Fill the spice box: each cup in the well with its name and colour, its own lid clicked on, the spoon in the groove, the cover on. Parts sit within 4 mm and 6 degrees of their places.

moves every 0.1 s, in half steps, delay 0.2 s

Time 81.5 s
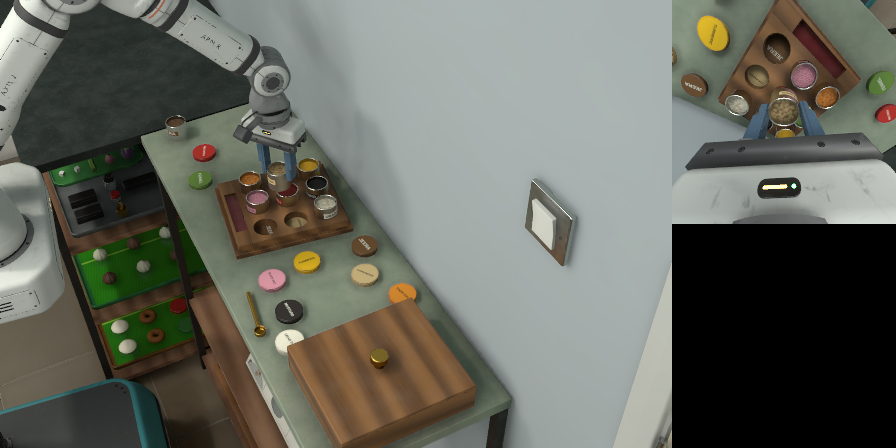C544 R467774568500600501411499546043e400653548

R511512480
R504510495
hold
hold
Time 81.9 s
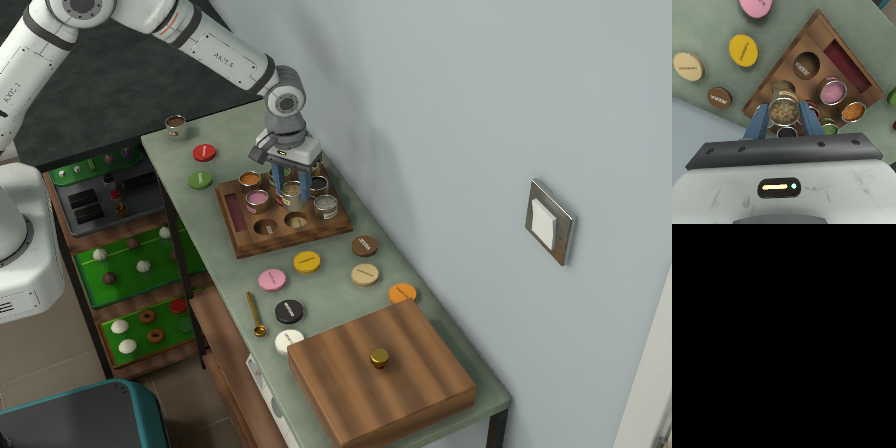C544 R472776560500600500411500546043e403655545

hold
hold
R500518500
R500538500
R500550500
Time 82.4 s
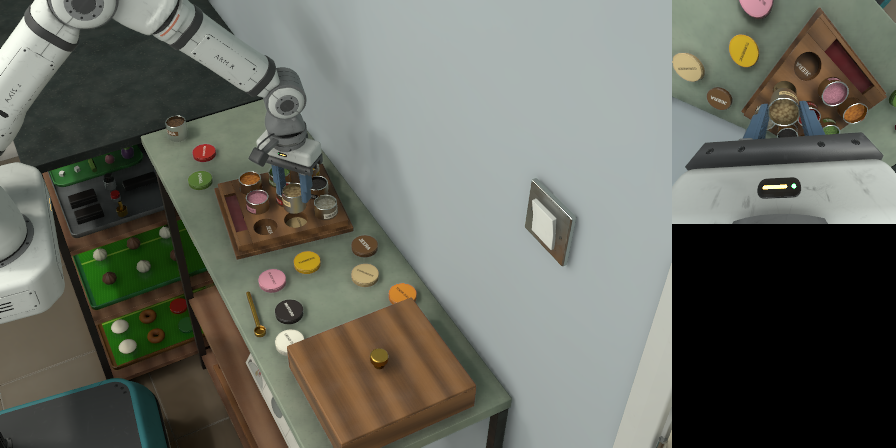C544 R472777560500600500411500546043e403656545

R500548500
R498540499
R498532499
R500518500
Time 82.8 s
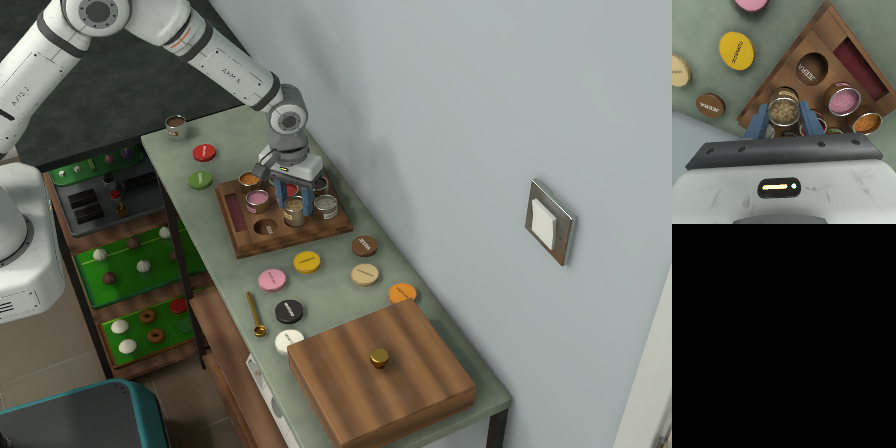C544 R471787560500600500411500546043e408661546

hold
hold
R499502502500500500515
hold
hold
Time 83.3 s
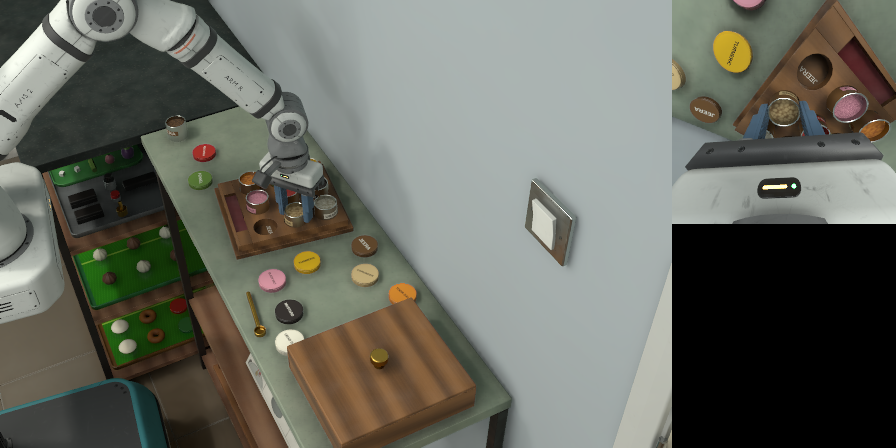C544 R472789560500600500411500546043e409662546

hold
hold
hold
R500486500
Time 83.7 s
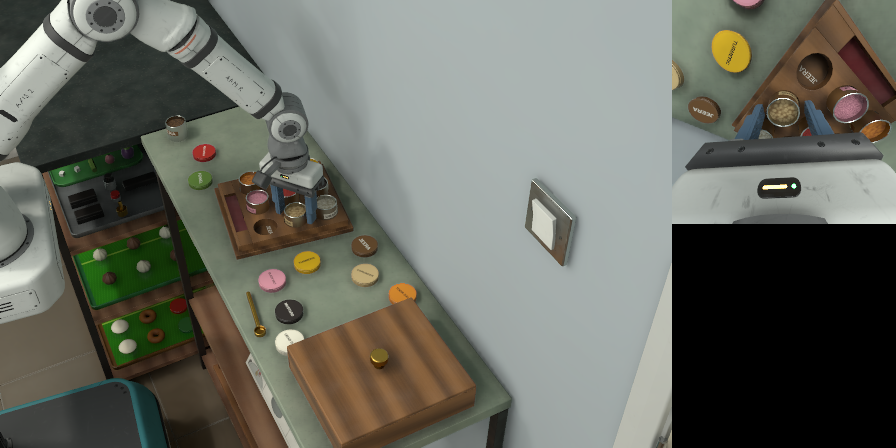C544 R471789560500600500411500546058e409662547

R497466500
R486454514
R463458540
R444472565
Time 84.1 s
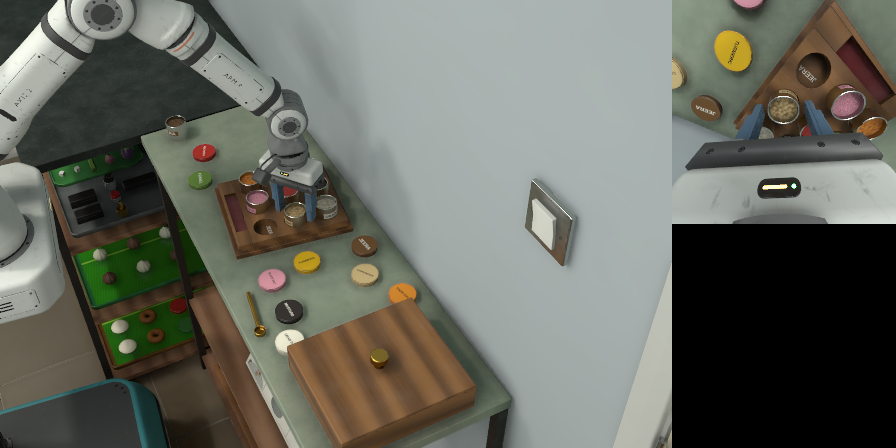C544 R471785560500600500411500546058e406659546

R430486579
R423496584
R423500587
R423500587
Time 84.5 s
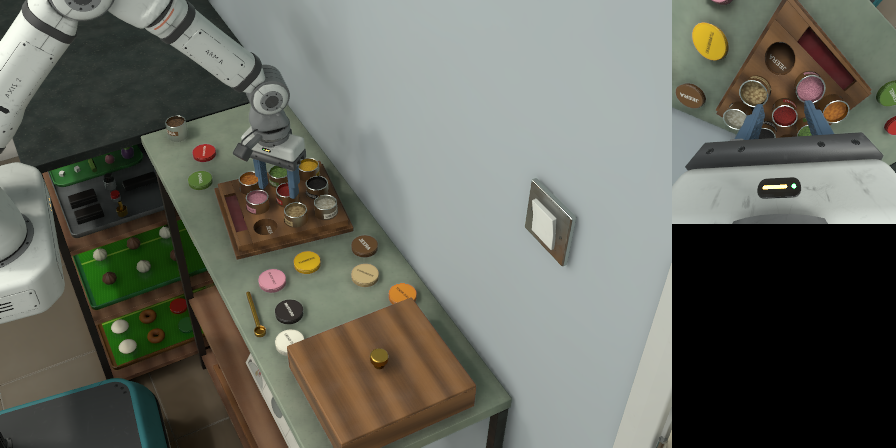C544 R460780573500600500411500546058e397653553

R423500587
R422500586
R423500587
R423500587
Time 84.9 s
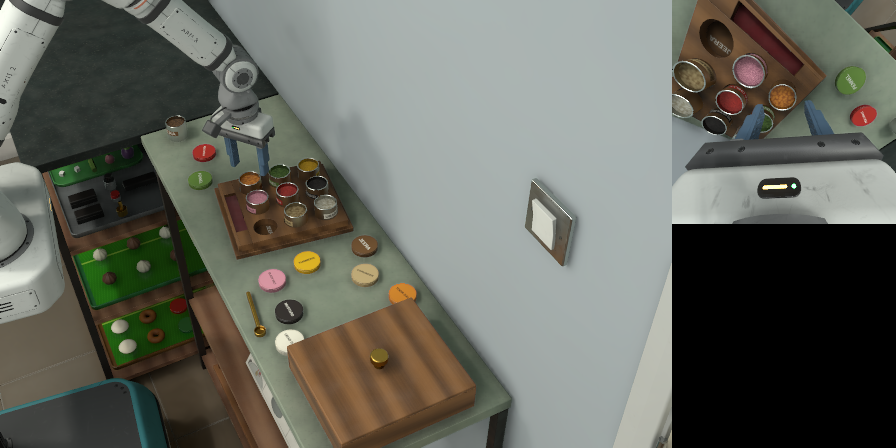C544 R445780591500600500411500546058e389650562

R422500586
R422500586
R423498587
R423500587
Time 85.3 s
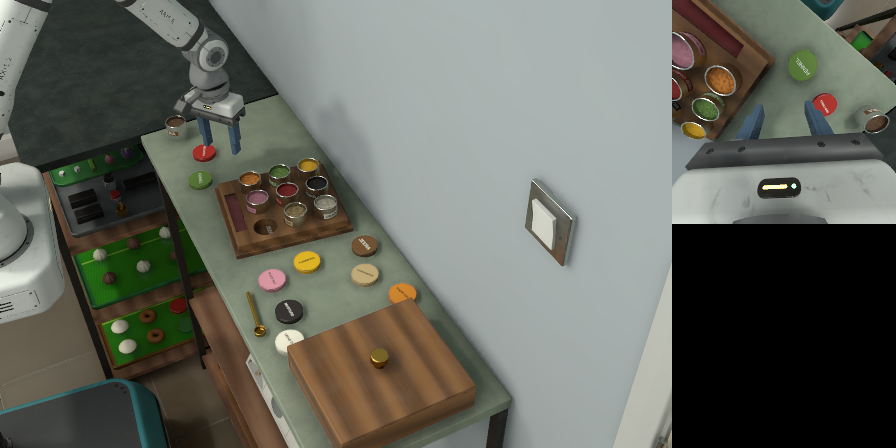C544 R429781609500600499411501546058e382650571

R423500587
R425500586
R428502581
R441506565
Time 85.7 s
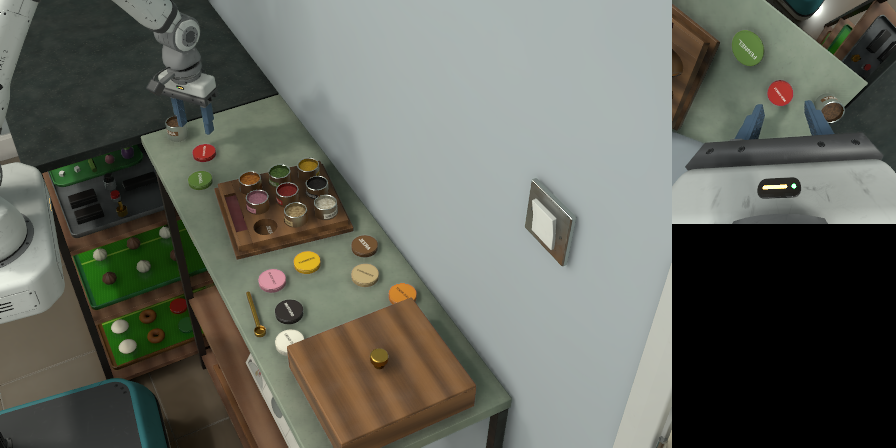C544 R414780626501600499411501546058e374651580

R461512543
R480514522
R494514508
R499508502
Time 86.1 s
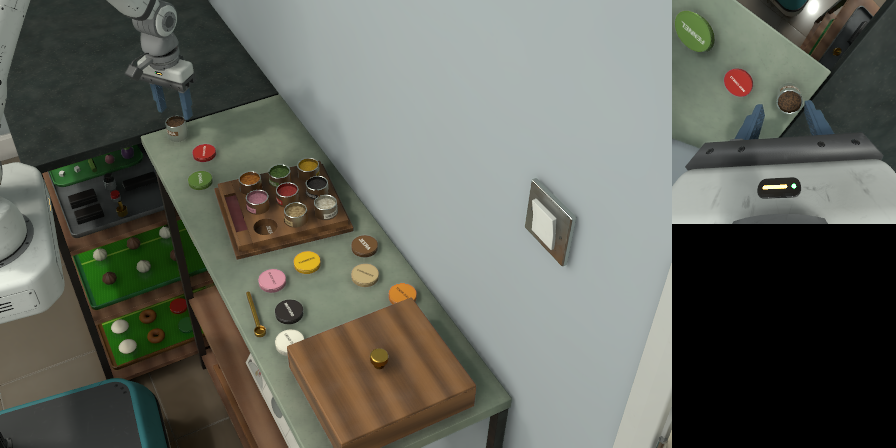C544 R404782638501600499411501546058e370653586

hold
hold
R498520499
R497538500
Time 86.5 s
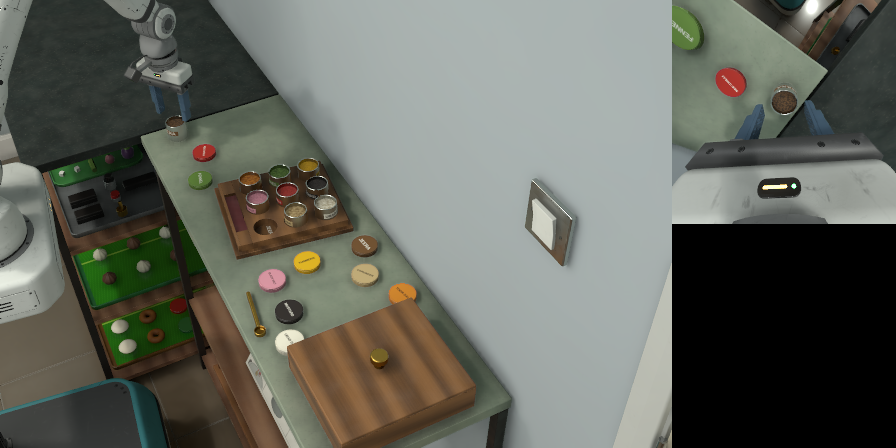C544 R403784638500600500411500546058e370654587

R497544500
R500532500
R501518498
R500506500
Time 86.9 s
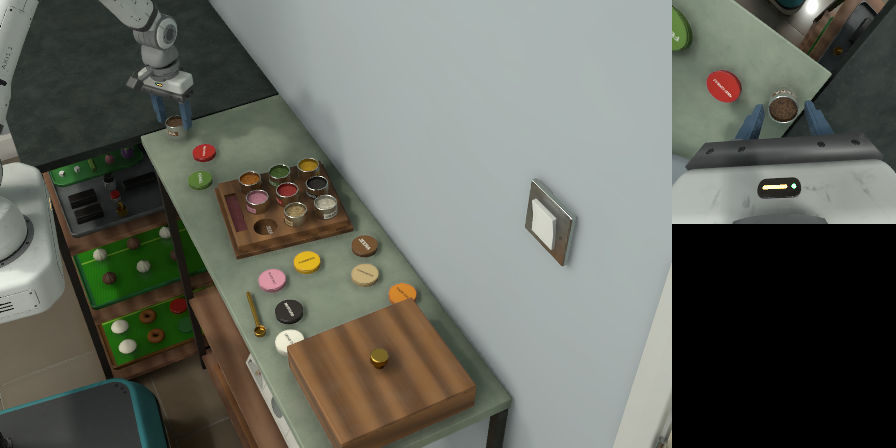C544 R403791638500600500411500546058e372657590

hold
R500498500500500500474
hold
hold
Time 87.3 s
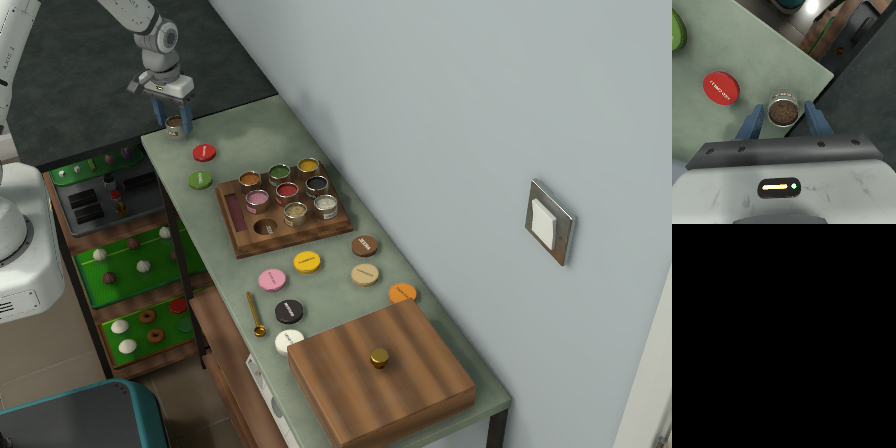C544 R403792638500600500411500546058e372658591

hold
hold
hold
hold
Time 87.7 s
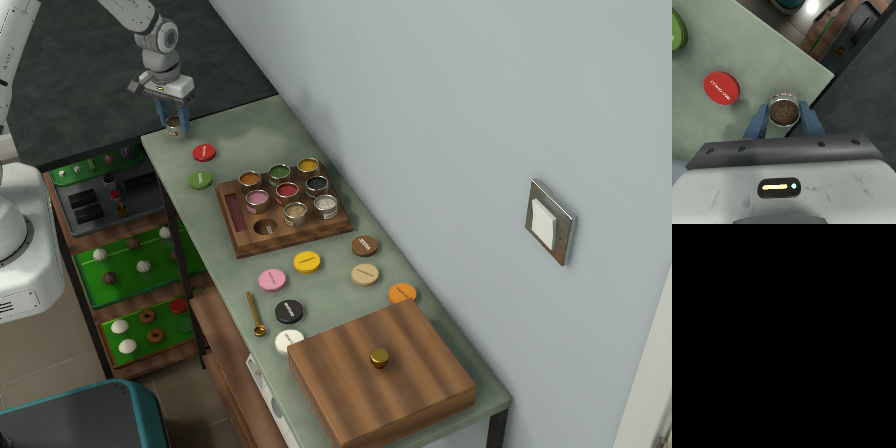C544 R403792638500600500411500546043e373658591

hold
R500478497
R502456494
R512432482
R523426465
R537432443
R547450425
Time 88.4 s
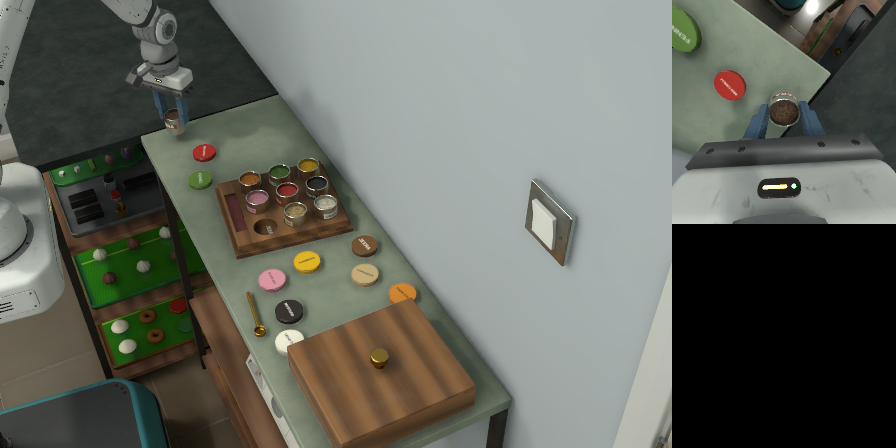C544 R404782636500600500411500546043e370651583

R557472412
R562486406
R563494404
R564498403
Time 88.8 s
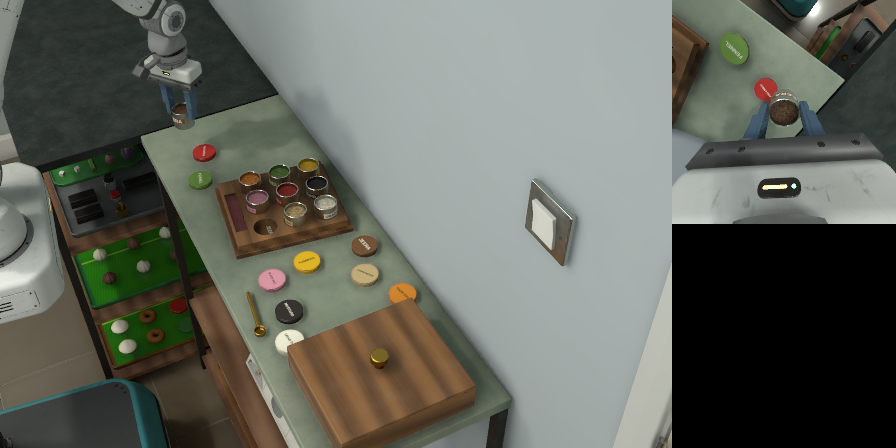C544 R414773621500600500411500546043e373645572

R564500403
R564500403
R564500403
R564500403
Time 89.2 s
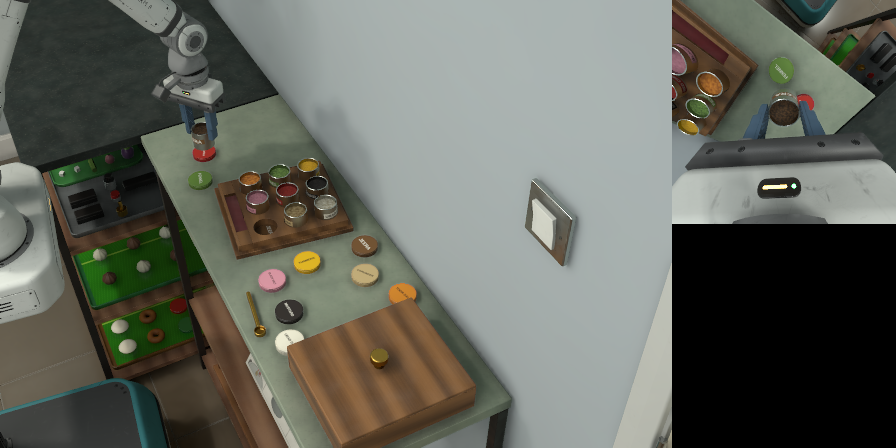C544 R427773602500600500411500546043e378644562

R564500403
R564498403
R564498403
R564500403
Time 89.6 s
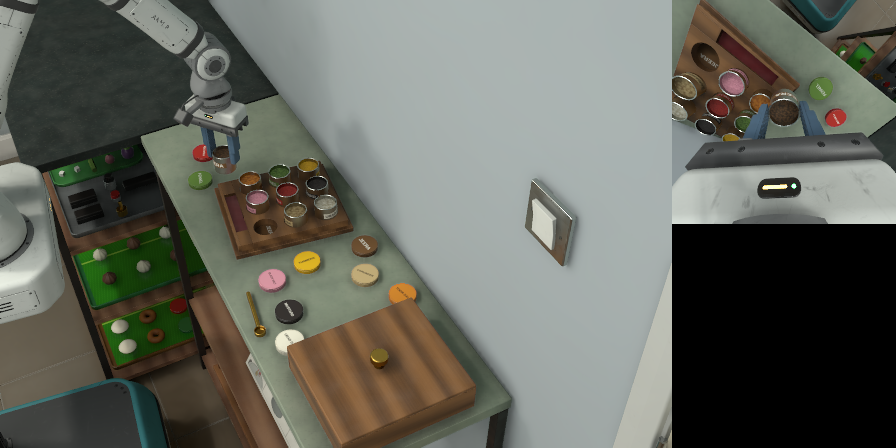C544 R439773582500600500411499546043e384644553

R562502406
R555506414
R542508437
R527512460
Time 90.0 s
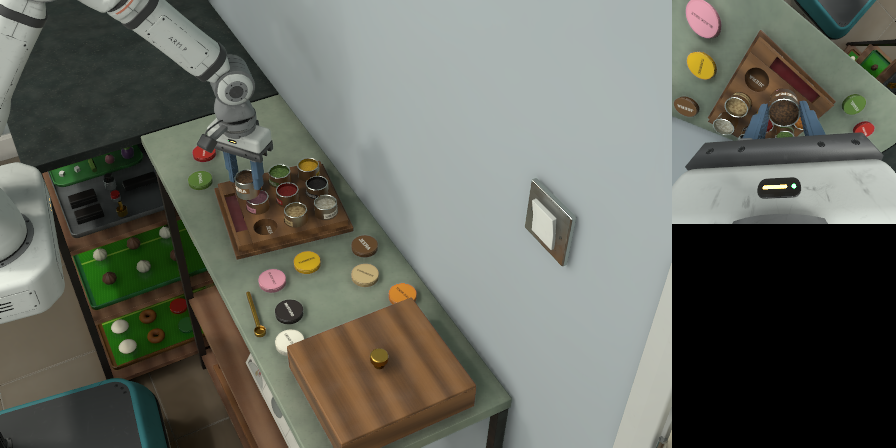C544 R452773563500600501411499546043e391646545

R511512483
R504510495
R500506500
hold
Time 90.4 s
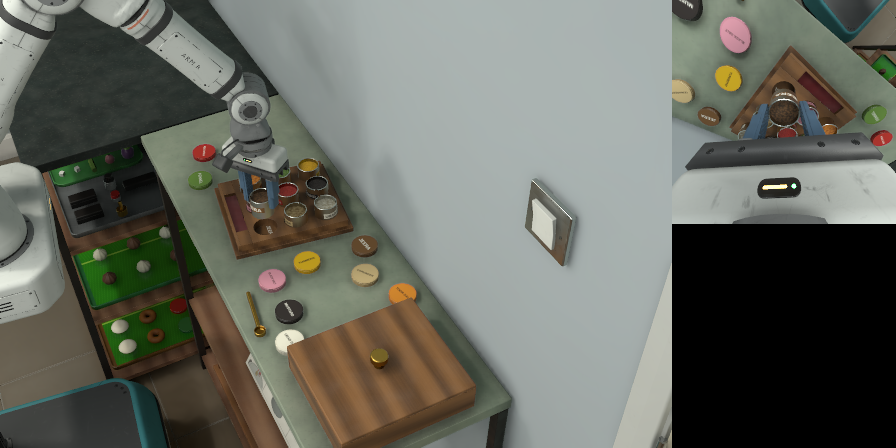C544 R457776555500600500411500546043e394648542

hold
hold
R500518500
R500536500
R500550500
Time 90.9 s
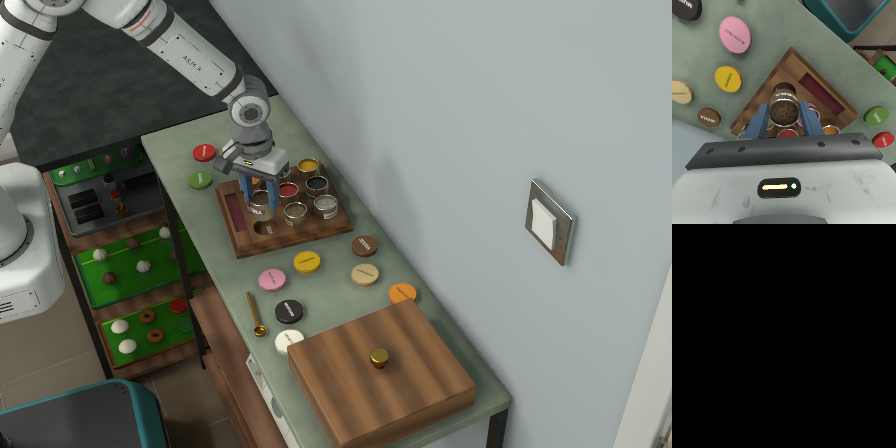C544 R457776555500600500411500546043e395649543

R500548500
R500540500
R500530500
R500516500
